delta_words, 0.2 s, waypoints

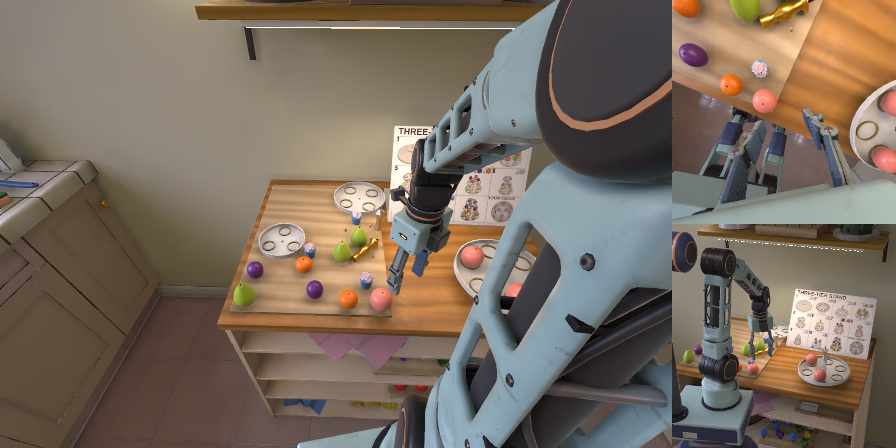R 155 495 376, 1 100 0, 78 -1 62, 65. Base. Camera 621, 0 67 74, 100 0 0

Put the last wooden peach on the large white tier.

R left 44 down 25 away 2 ccw 2 B501500500
